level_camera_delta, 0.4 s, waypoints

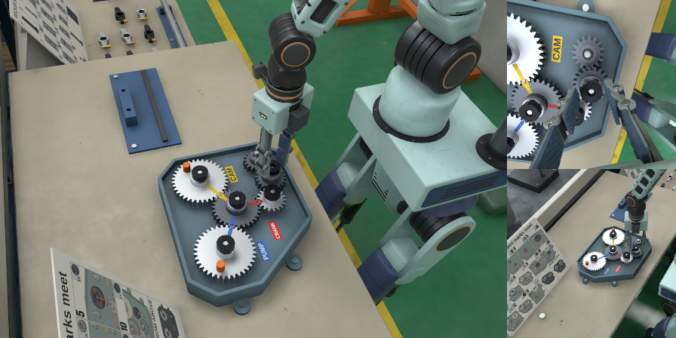R 90 726 652, 0 100 1, 71 0 70, 40. Base. Camera 828, 5 75 65, 100 -7 0

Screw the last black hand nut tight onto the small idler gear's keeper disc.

R500500500500500500479
